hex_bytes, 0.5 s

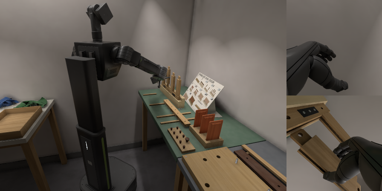R 252 430 1490, 97 -4 26, -25 8 96, 36, tips 12 12 104, 18 61 105, 4 61 105, -10 62 102, -23 57 91. L -257 225 1547, 74 12 66, 42 69 -59, 62, tips 13 -2 104, 18 -77 105, 3 -77 106, -11 -78 102, -23 -78 91. Base. Camera 640, 0 39 92, 100 0 0

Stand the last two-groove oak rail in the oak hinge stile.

89480E7F9800800800BC88008008008008008008008008008008008008008008008008008008008008003AC800800800800800800800800800800800800800800800800800800
